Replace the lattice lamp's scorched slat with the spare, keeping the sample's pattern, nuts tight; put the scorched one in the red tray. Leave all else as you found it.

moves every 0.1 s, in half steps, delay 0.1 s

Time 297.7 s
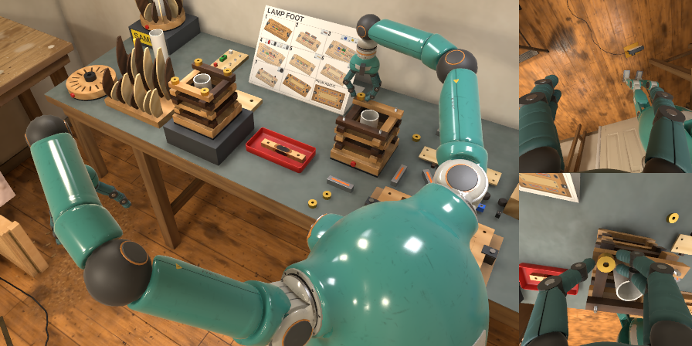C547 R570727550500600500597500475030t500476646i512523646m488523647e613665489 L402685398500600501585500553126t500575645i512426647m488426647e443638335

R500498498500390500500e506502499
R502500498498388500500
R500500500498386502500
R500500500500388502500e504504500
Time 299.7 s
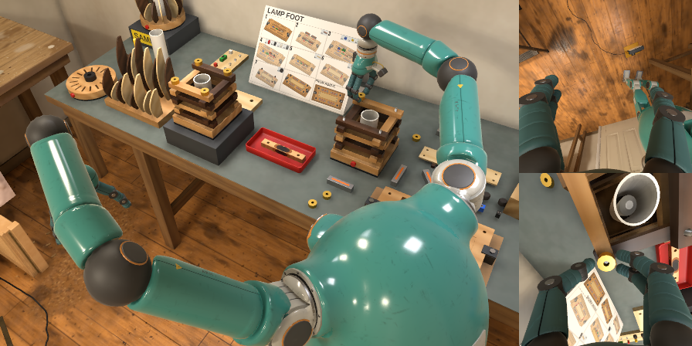C547 R571726551500600500429500429030t500476646i512523646m488523647e615671491 L402685398500600501585500553126t500575645i512426647m488426647e443638335

R498504500498388500500e498506502
R498504500500392502500t500504500i500497500m500497500
R498500500500424502500t500512500i500489500m500488500
R500500500500462500500i500488500
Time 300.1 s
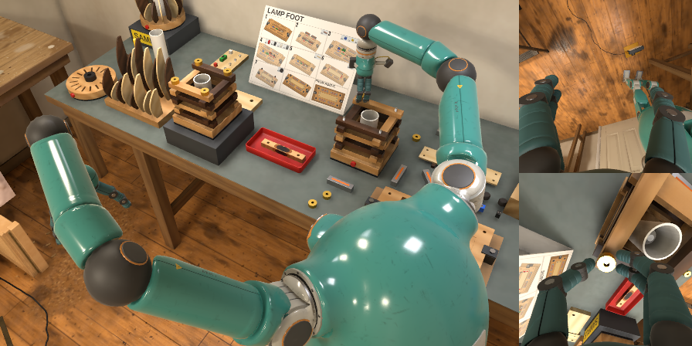C547 R570727551500600500503500400029t500477646i512523646m488522647e615672491 L402685398500600501585500553126t500575645i512426647m488426647e443638335

Rt500504498i500497499m500497499
R500502500500508500500t500509495i500495497m500494497
R500502500500546500500t500517491i500490494m500489494
R500500500500586500500i500489495m500488494e498490498
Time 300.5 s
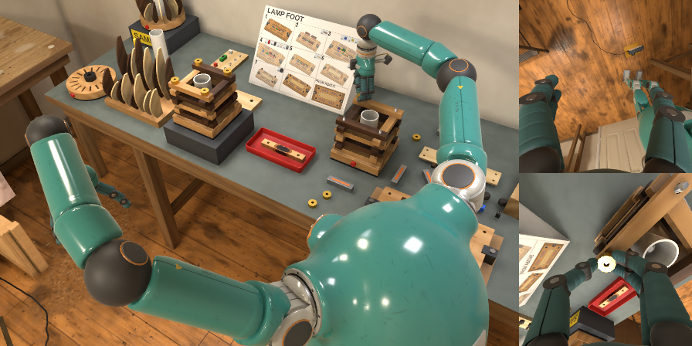C547 R570727551500600500517500402018t500482645i512516646m488517647e615673491 L402685398500600501585500553126t500575645i512426647m488426647e443638335

R500498500500608500500t500519492i500488496m500486495
R500498498502614500500
R500498498502614498500t500513495i500491497m500490497
R500498498500612500500t500514494i500490497m500489496e498492500
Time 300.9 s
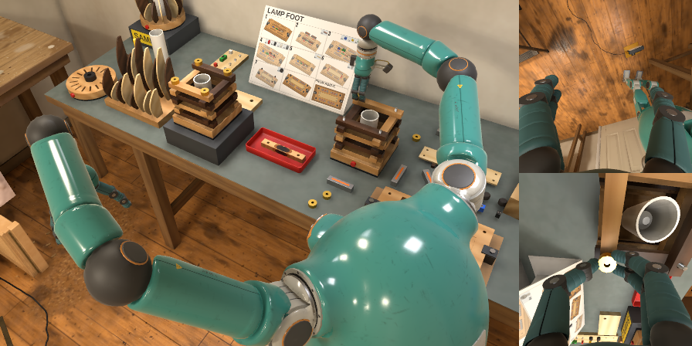C547 R571727551500600500447500415016t500484645i512516646m488516646e615672491 L402685398500600501585500553126t500575645i512426647m488426647e443638335

R500498498500614500500
R500498498500614500500t500513495i500492497m500490497
R500498500500614500500e498492498
R500500500502614500500
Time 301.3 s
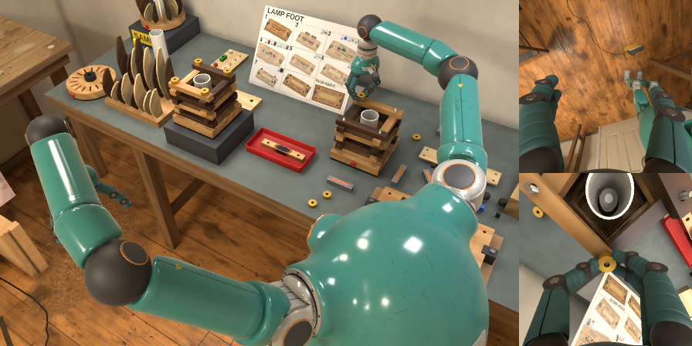C547 R571727550500600500401500483016t500483645i512516646m488516646e615671490 L402685398500600501585500553126t500575645i512426647m488426647e443638335

R498500500502614498500i500491497m500490496
R500500500500614498500t500516493i500490496m500488495
R500500500500614500500t500513495i500492497m500491496e496490500
R500498500502614500500t500515494i500490497m500489496
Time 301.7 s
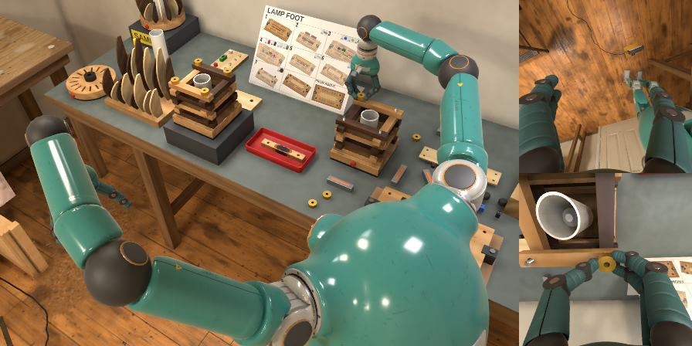C547 R571727550500600500422500562016t500483645i512516646m488516646e615670490 L402685398500600501585500553126t500575645i512426647m488426647e443638335

R500498500502614500500t500517493m500488496
R500500500500614500500t500516493m500489496
R500500502500614500500t500514495i500491497m500490497e494492499
R500500502500614498500t500515494i500490496m500488496
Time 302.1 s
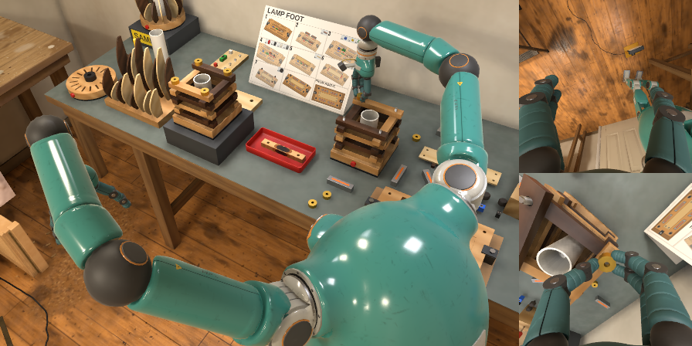C547 R570727550500600500495500600016t500483645i512516646m488516646e615668490 L402685398500600501585500553126t500575645i512426647m488426647e443638335

R500500502500614498500t500517492i500488495m500487495
R500500502502614500500t500519492m500486495e498492498
R500500502502614500500
R502498502500614500500
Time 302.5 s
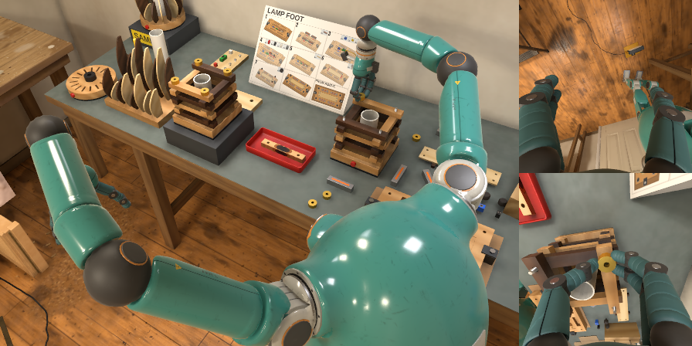C547 R570727550500600500571500570016t500483645i512515646m488516646e614667490 L402685398500600501585500553126t500575645i512426647m488426647e443638335

R502500502500614500500e494490499
R502500500500614498500
R502498500502614498500
R502498500502608500500t500515494i500491497m500489496
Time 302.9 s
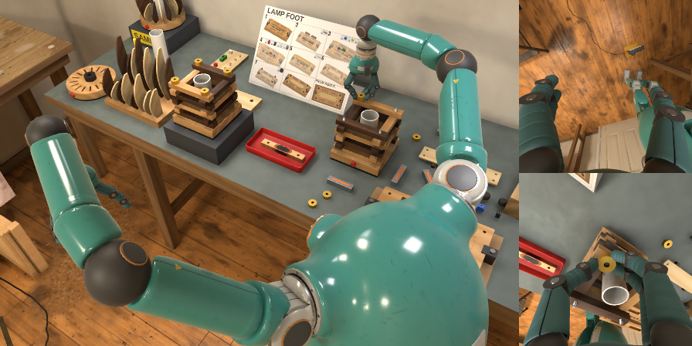C547 R570727550500600500600500493015t500483645i512515646m488516646e613665489 L402685398500600501585500553126t500575645i512426647m488426647e442638335

R502500500500572500500t500506498i500496499m500496499
R502500500500532500500t500499500i500501500m500501500
Rt500498500i500502500m500502500
Rt500497500i500503500m500503500
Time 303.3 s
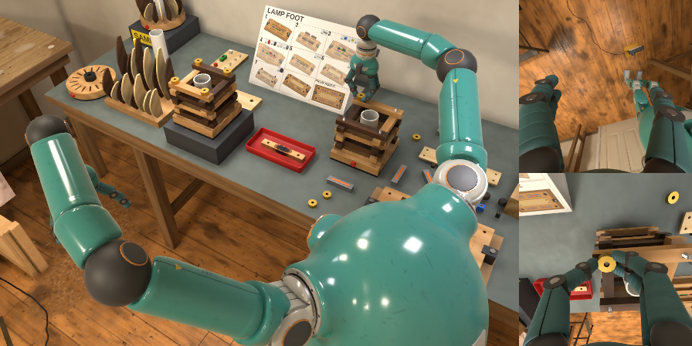C547 R570727551500600500581500442018t500482646i512516646m488517647e613665489 L402685398500600501585500553126t500575645i512426647m488426647e443638335

R500500500t500497500i500504500m500504500
Rt500496500i500505500m500505500
hold
R500500500500496500500m500502500
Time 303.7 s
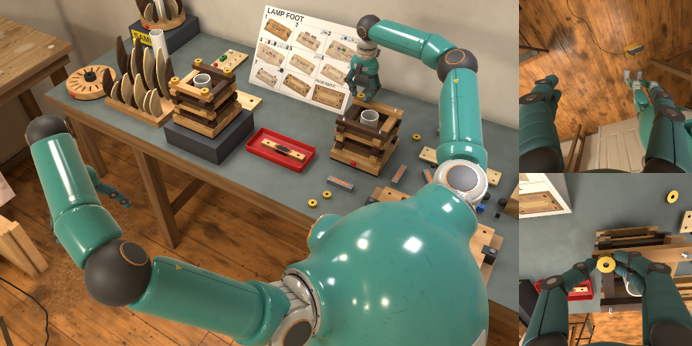C547 R570727551500600500581500441026t500478646i512520646m488521647e613665489 L402685398500600501585500553126t500575645i512426647m488426647e442638335

R500498500500488500500
R500498498498458500500e496496500
R498498498498418500500
R498498500500394500500
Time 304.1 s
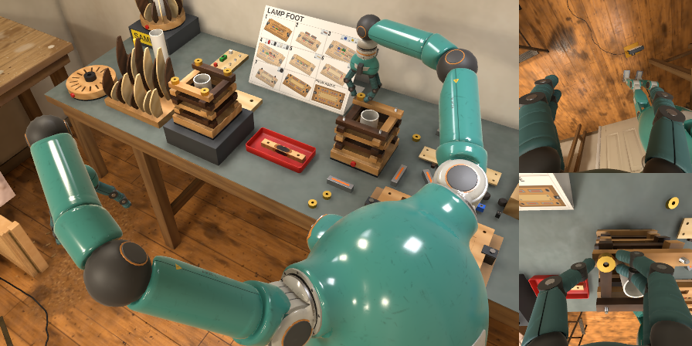C547 R570727550500600500589500454030t500476646i512523646m488523647e612664489 L402685398500600501585500553126t500575645i512426647m488426647e442638335

R500498500500388500500
R500498498500388500500e504504500
R500500498498388500500
R500498498498388502500
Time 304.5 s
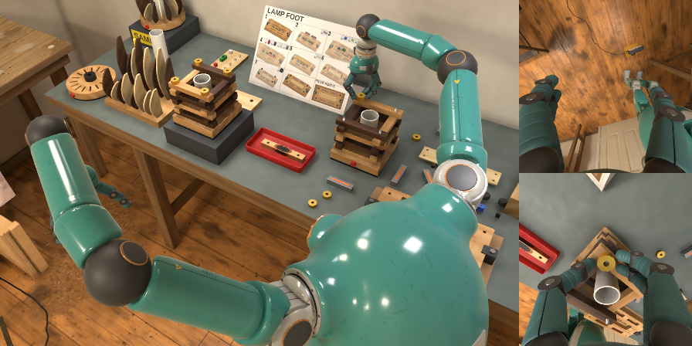C547 R570727550500600500595499532030t500476646i512523646m488523647e613666489 L402685398500600501585500553126t500575645i512426647m488426647e443638335

R500502498498388500500e504504500
R502500500500388500500
R500498500500388502500
R502498500500388502500
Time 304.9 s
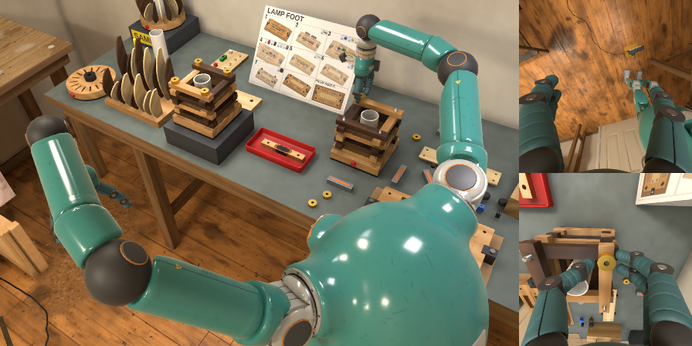C547 R570727550501600500539500592030t500476646i512523646m488523647e614667490 L402685398500600501585500553126t500575645i512426647m488426647e442638336

R502500500500390500500e500502500
R502500500498388500500
R500498500498388500500
R502504500498388500500
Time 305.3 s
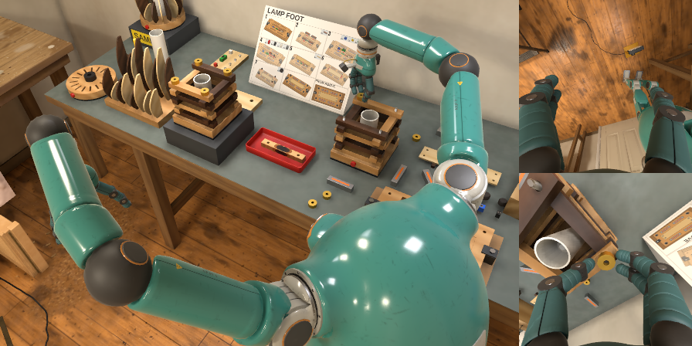C547 R570726550500600500458500591030t500476646i512523646m488523647e615668490 L402685398500600501585500553126t500575645i512426647m488426647e443637335

R500500502500388500500e502502500
R502498502500388500500
R500498500500388500500
R500500500500388500500
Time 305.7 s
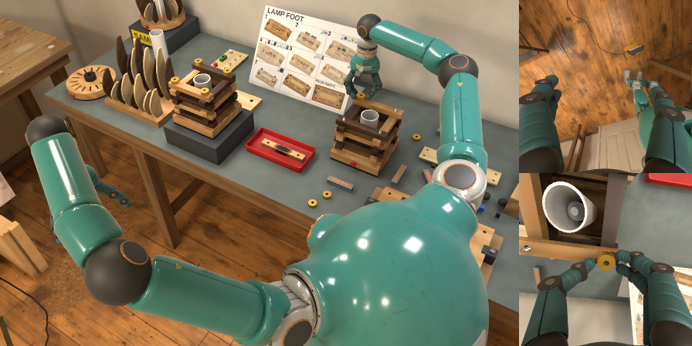C547 R571726550500600500405500530030t500476646i512523646m488523647e615670490 L402685398500600501585500553126t500575645i512426647m488426647e443638335

R500502502498388500500e498502500
R500500502498388500500
R498498502500388502500
R500500500500388502500
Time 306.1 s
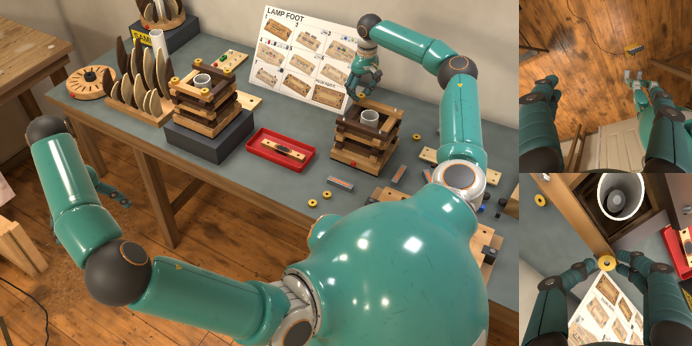C547 R571726550500600500414500449030t500476646i512523646m488523647e615671491 L402685398500600501585500553126t500575645i512426647m488426647e442638335

R500502500500388500500e500502500
R498504502500390500500
R498502502498390500500t500502500i500499501m500498500
R500504500498416498500t500511500i500491501m500490500
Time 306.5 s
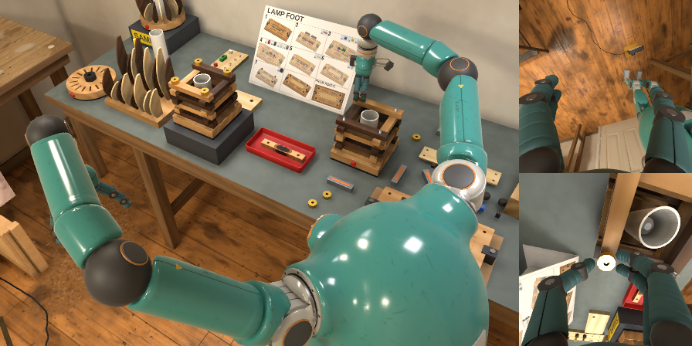C547 R570726551499600501479500402030t500476646i512523646m488523647e615672491 L402685398500600501585500553126t500575645i512426647m488426647e443638335

R498500500500456500500t500512500i500489500m500488500
Rt500504499i500497499m500497499
R500500500500502500500t500508496i500494497m500494497
R500502500500538500500t500516492i500489495m500489495e500492498
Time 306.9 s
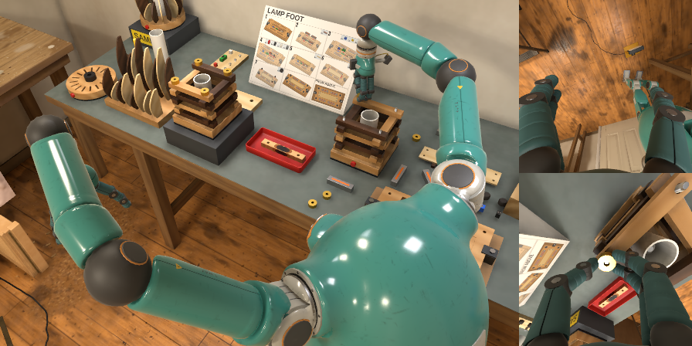C547 R570727551500600500520500402018t500482647i512517647m488517648e615673491 L402685398500600501585500553126t500575645i512426647m488426647e443638335

R500500500502580500500t500519491i500487495m500487495
R502498498502604500500t500519491i500486495m500485494
R502498498500612500500
R500498498500614500500e498492498
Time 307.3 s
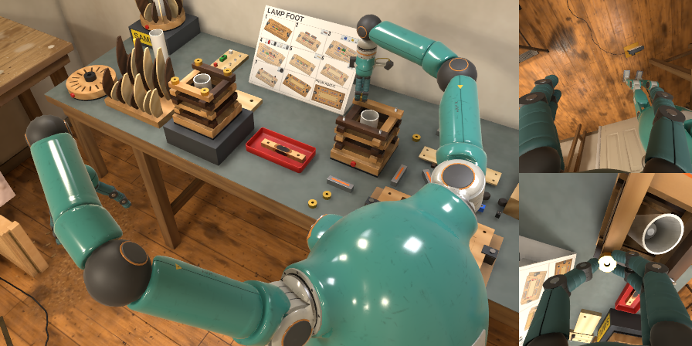C547 R570727551500600500471500404016t500484645i512516646m488516646e615672491 L402685398500600501585500553126t500575645i512426647m488426647e442638335

R500498498500614500500
R500498498500614500500
R500498498500614498500e498492498
R498498498502612498500
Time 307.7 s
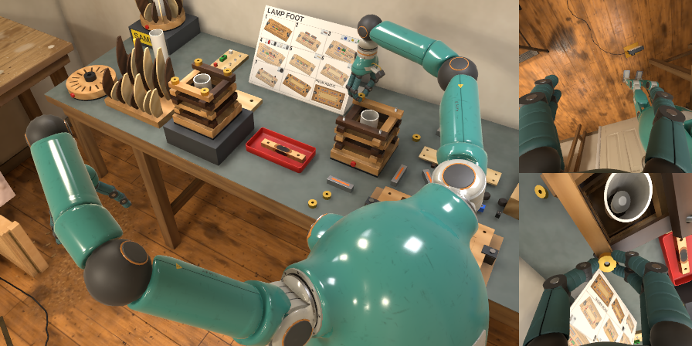C547 R571727550500600500409500459015t500484645i512516646m488516646e615671490 L402685398500600501585500553126t500575645i512426647m488426647e443638335

R498498498502612500500
R500498500500614500500e498492498
R500498500500614500500
R498498500502614498500
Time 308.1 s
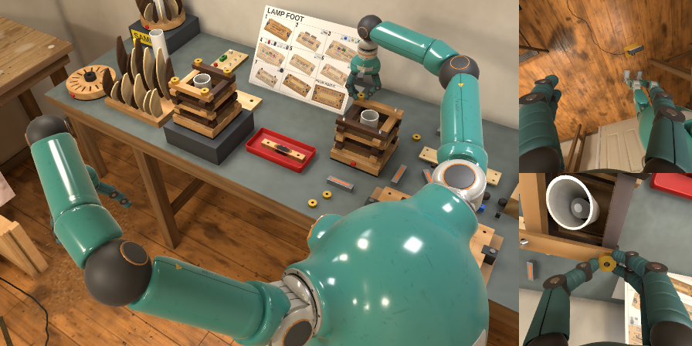C547 R571727550500600500409500540015t500484645i512516646m488516646e615670490 L402685398500600501585500553126t500575645i512426647m488426647e443638335

R498498500502614500500
R500498500500614500500e496490498
R500498500500614500500
R498498502500616498500
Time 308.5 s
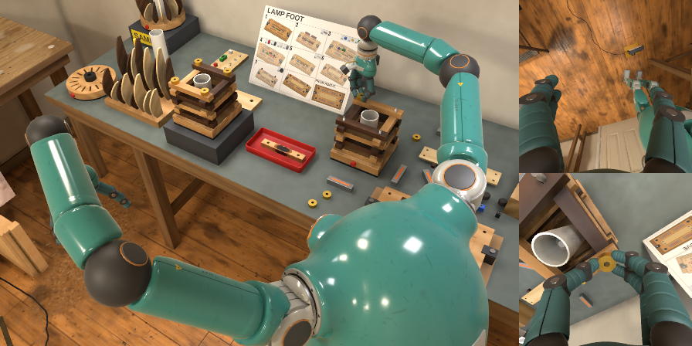C547 R570727550500600500470500595015t500484645i512516646m488516646e615668490 L402685398500600501585500553126t500575645i512426647m488426647e442638335

R500498502500614500500
R500498502502614500500e496490498
R500498502502614498500
R500498502500614498500
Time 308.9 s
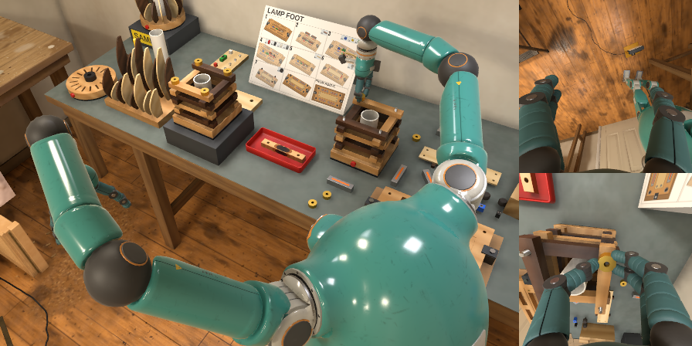C547 R570727550500600500552500586015t500483645i512516646m488516646e614667490 L402685398500600501585500553126t500575645i512426647m488426647e443638335

R502498502500614500500e494492499
R502498502502614500500
R502498500502614500500
R502498500500614500500
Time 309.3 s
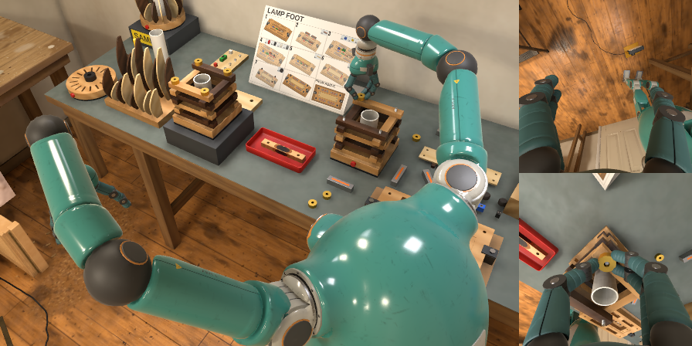C547 R570727550500600500598500518015t500483645i512516646m488516646e613666489 L402685398500600501585500553126t500575645i512426647m488426647e443638335

R502498502500612500500t500517493i500489496m500487496e492490499
R502498500500582498500t500508497i500495498m500494498
R502498500500538498500t500499500i500501500m500500499
R502498500500510500500t500498500i500502500m500502500
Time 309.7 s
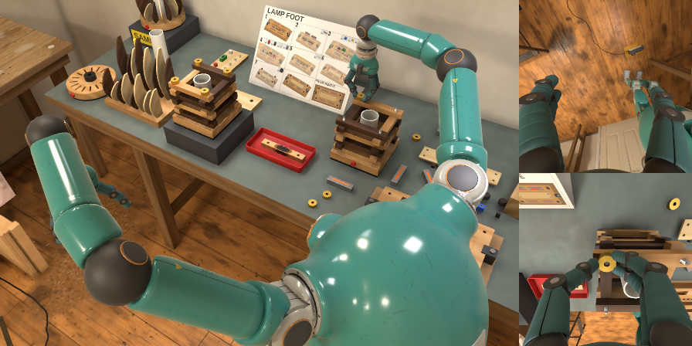C547 R570727551500600500584500445016t500483645i512516646m488516646e612664489 L402685398500600501585500553126t500575645i512426647m488426647e443638335

Rt500498500i500503500m500503500
Rt500497500i500504500m500503500
Rt500496500i500504500m500505500
Rt500496500i500503500m500503500
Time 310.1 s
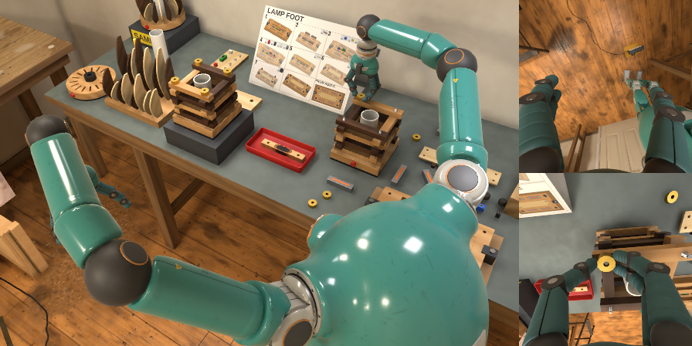C547 R570727551500600500581500442023t500480646i512519646m488519646e612664489 L402685398500600501585500553126t500575645i512426647m488426647e443638335

R500500498500496500500i500502500m500502500
R500500498500492500500t500499500m500501500
R500498500500462500500i500501500
R498498500498420500500
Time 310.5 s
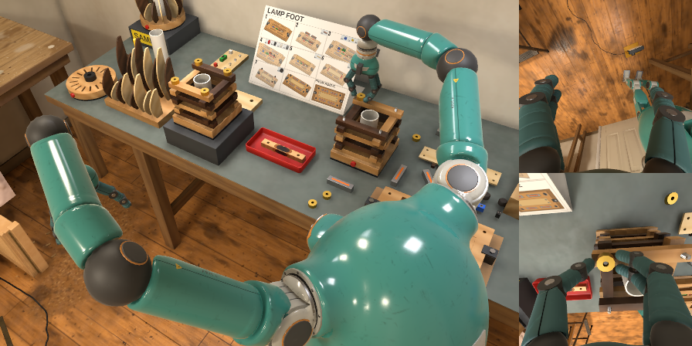C547 R570727550500600500583500444029t500476646i512522646m488522646e613664489 L402685398500600501585500553126t500575645i512426647m488426647e443638335

R498498498498396500500e502504500
R498498498500390500500
R500498498500390500500
R500498500500388502500e504504500
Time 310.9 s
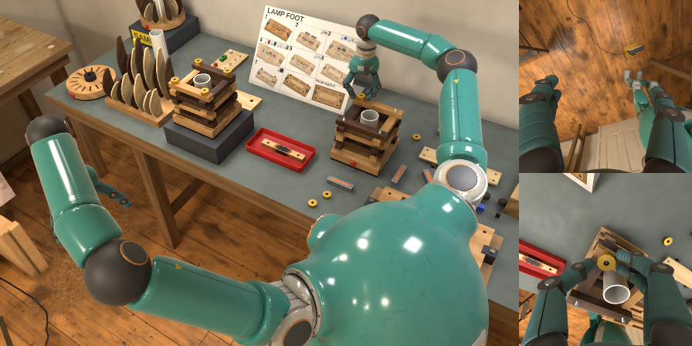C547 R570727550500600500600500509030t500476646i512523646m488523646e613665489 L402685398500600501585500553126t500575645i512426647m488426647e442638335

R502500500498388502500
R502500500498388500500
R500502498500388500500
R500500498500388500500e504502500
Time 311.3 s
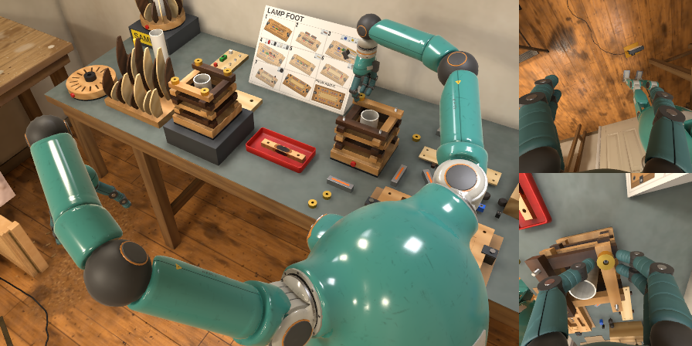C547 R570726550500600500560500580030t500476646i512523646m488523646e614667490 L402685398500600501585500553126t500575645i512426647m488426647e443638335

R502498500500388500500
R502500500500388500500
R502500500498388500500e502504498
R502500500498388500500
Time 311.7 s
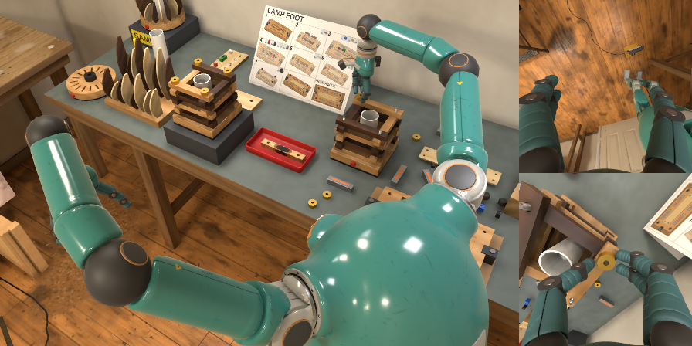C547 R570726550500600501480499598030t500476646i512523646m488523646e615668490 L402685398500600501585500553126t500575645i512426647m488426647e443638335

R500498502500388502500
R502502502500388500500
R502500500498388500500e498502502
R500500500498388500500
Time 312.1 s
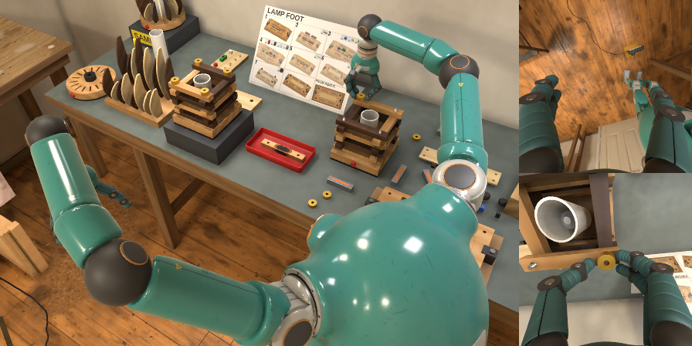C547 R571727550500600500414500551030t500476646i512523646m488523646e615670490 L402685398500600501585500553126t500575645i512426647m488426647e443638335

R498500502500388500500
R498500502500388500500
R500500502500388500500e500502500
R500500502500388500500
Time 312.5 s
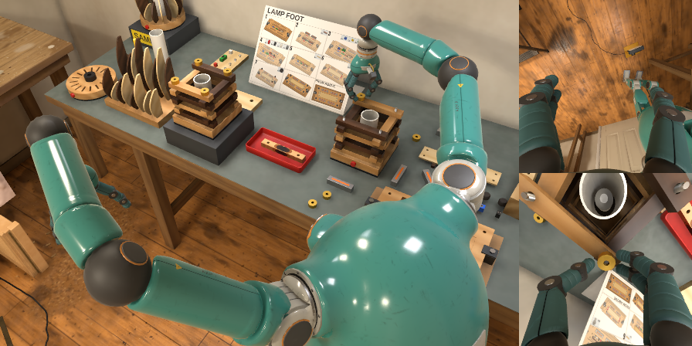C547 R571726550500600500404500470030t500476646i512523646m488523646e615671490 L402685398500600501585500553126t500575645i512426647m488426647e443638335

R498500500498388500500
R498504500498388500500e498504502
R500504500500388500500
R500502500500388500500t500501500
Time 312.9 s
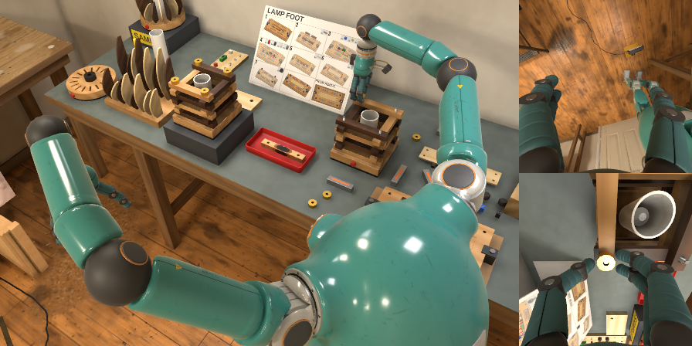C547 R570727551500600500458500409030t500476646i512523646m488523646e615672491 L402685398500600501585500553126t500575645i512426647m488426647e443638335

R500500500498414500500t500509500i500491500m500491500
R498500500498454500500t500512500i500488500m500488500
R498500500500484500500t500503500i500498500m500498500
R500500500500500500500t500505497i500498498m500498498
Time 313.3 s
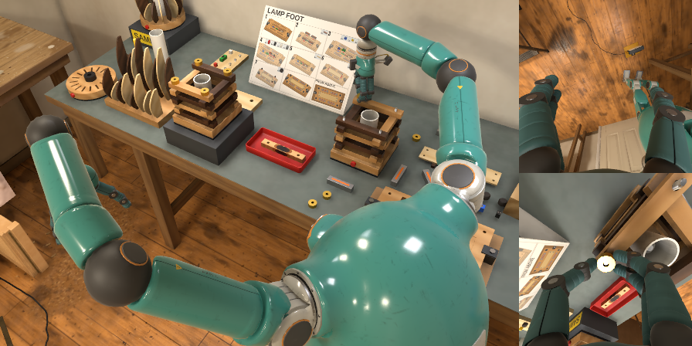C547 R570727551500600500518500402019t500481646i512517647m488517647e615673491 L402685398500600501585500553126t500575645i512426647m488426647e443638335

R500502500500532500500t500513493i500493496m500493496
R500500500502576500500t500518491i500488495m500487495e500492498
R500498498502604500500
R500498498502612500500t500517493i500488496m500487496
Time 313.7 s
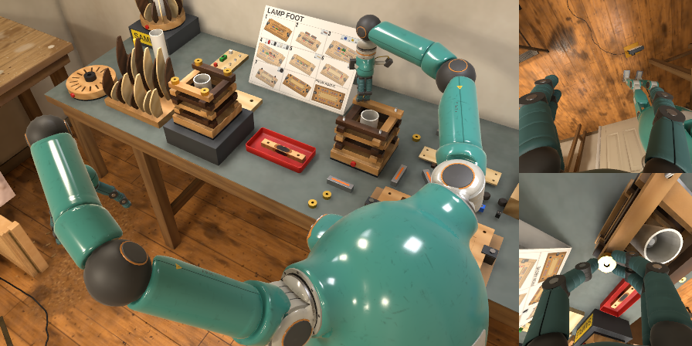C547 R570727551500600500492500400016t500483644i512516645m488517646e615673491 L402685398500600501585500553126t500575645i512426647m488426647e443638335

R500498498500614500500e500492498
R500498498500616500500
R500498498502616500500
R500498498502616500500e500492498
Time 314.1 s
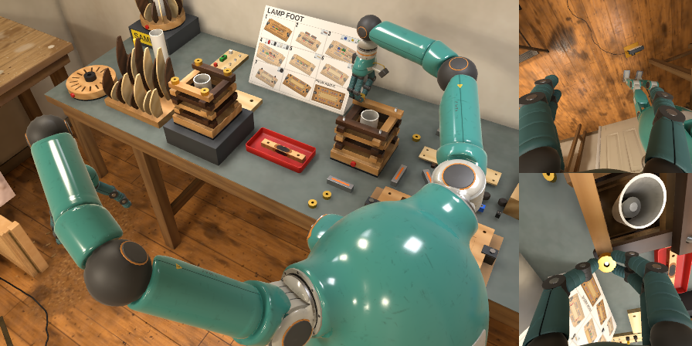C547 R571727550500600500420500440016t500483645i512516645m488516646e615671491 L402685398500600501585500553126t500575645i512426647m488426647e442638335

R500498500500616500500
R500498500500616500500
R500500498500614498500e498492500
R500500500500614498500
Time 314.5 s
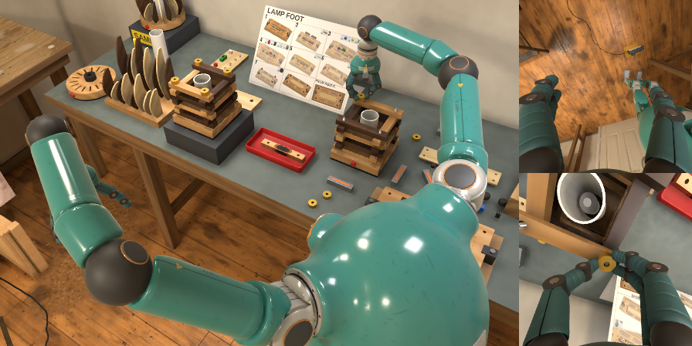C547 R571727550500600500402500521016t500483645i512516646m488516646e615670490 L402685398500600501585500553126t500575645i512426647m488426647e443637335

R500498500502616500500
R500498500502616500500
R500500500500616500500e496490498
R500500500500616500500
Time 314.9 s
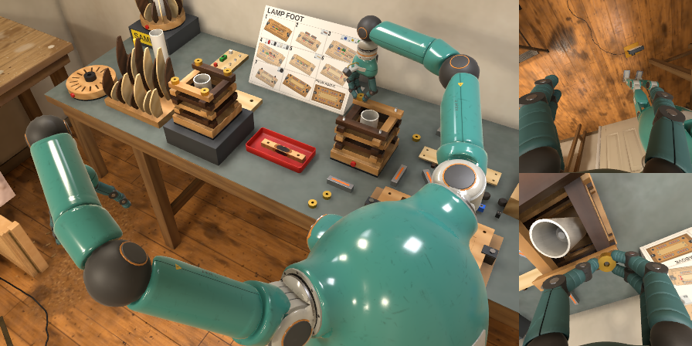C547 R570727550500600500452500588016t500483645i512516646m488516646e615669490 L402685398500600501585500553126t500575645i512426647m488426647e443638335

R500498500500614498500
R500500500500614498500
R500500502500616500500e494490497
R500498502502616500500
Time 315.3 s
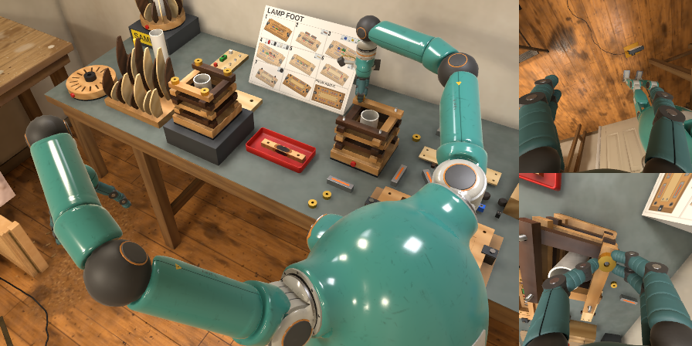C547 R570727550500600500534500594016t500483645i512516646m488516646e614668490 L402685398500600501585500553126t500575645i512426647m488426647e443638335

R500498500500586500500
R502500500500540500500
hold
hold
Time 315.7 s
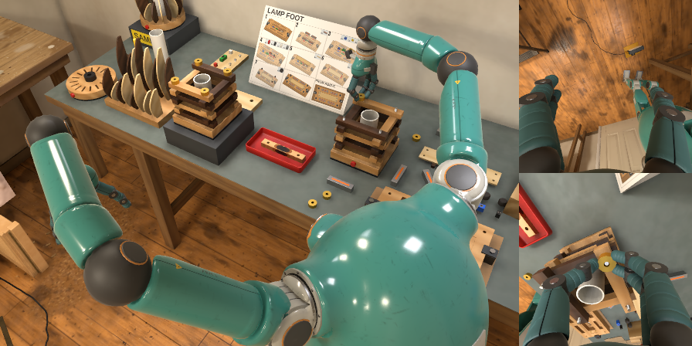C547 R570728550500600500581500558016t500483645i512515646m488516646e614667490 L402685398500600501585500553126t500575645i512426647m488426647e443638335

R502498500500544500500
R502498500500582500500
R502498500500562500500
R502498500500524500500
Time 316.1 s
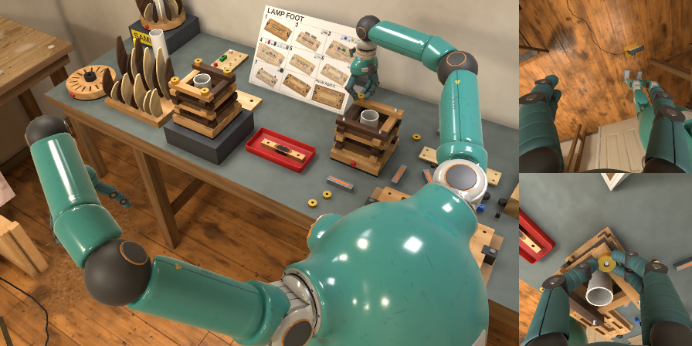C547 R570727550500600500595500532016t500483645i512515646m488516646e614666490 L402685398500600501585500553126t500575645i512426647m488426647e443638335

hold
hold
hold
Rt500509496i500495498m500493497
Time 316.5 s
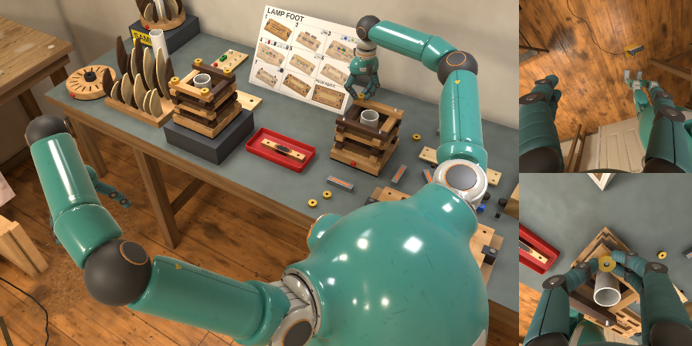C547 R570727550500600500597500522016t500483645i512515646m488516646e614666490 L402685398500600501585500553126t500575645i512426647m488426647e443638335

Rt500499500i500499500m500499500
R502498498500502500500t500499500i500502500m500502500
Rt500498500i500503500m500503500
Rt500498500i500504500m500504500
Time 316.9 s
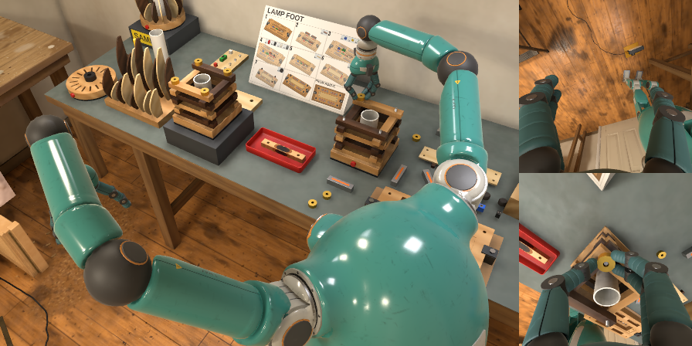C547 R570727550500600500598500522019t500480645i512516646m488517646e614666489 L402685398500600501585500553126t500575645i512426647m488426647e443638335

Rt500494500i500508500m500508500
Rt500493499i500508500
Rt500495500i500506501
hold
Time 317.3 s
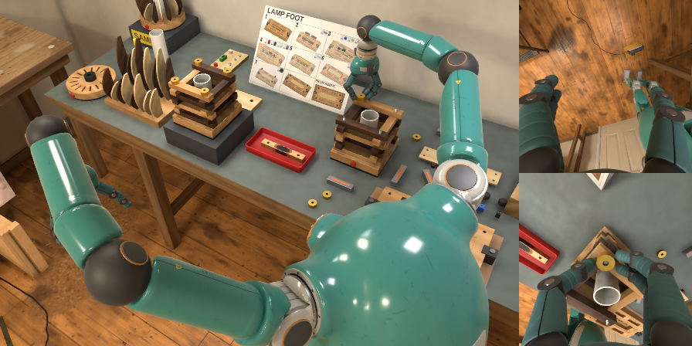C547 R570727550500600500598500521032t500475645i512523646m488524646e614666489 L402685398500600501585500553126t500575645i512426647m488426647e443638335

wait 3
R500498500
hold
R500486500
R500466500e490480499
R496452498
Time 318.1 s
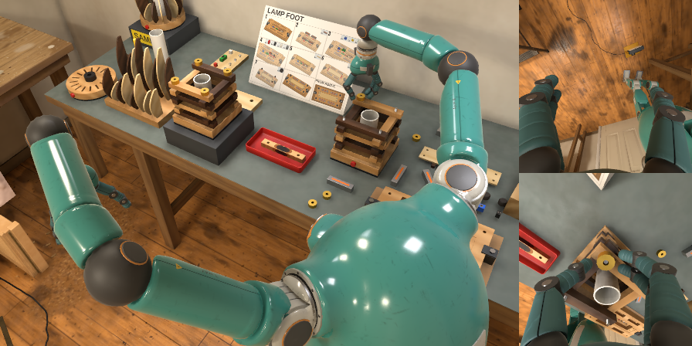C547 R570726550500600500598500521036t500473645i512526647m488526646e614666489 L402685398500600501585500553126t500575645i512426647m488426647e443638335

R493450491500498500500
R485462470500488500500
R473476440500472500500
R463488419500456498500
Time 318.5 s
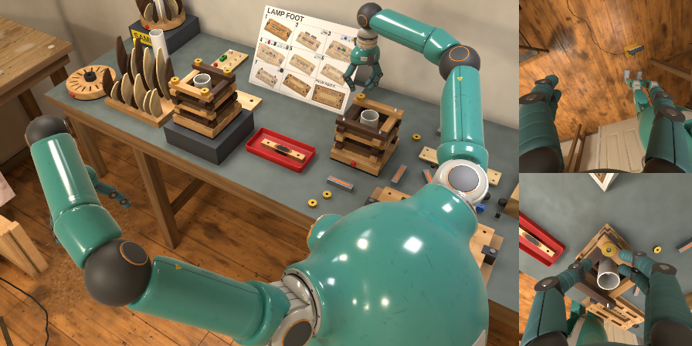C547 R568717547499600500597500525037t500473645i512526647m488526646e614661488 L402685398500600501585500553126t500575645i512426647m488426647e443638335

R457494408498444500500
R455498404498436500500
R455500404498434500500e515488490
R455500404498434500500e509488491
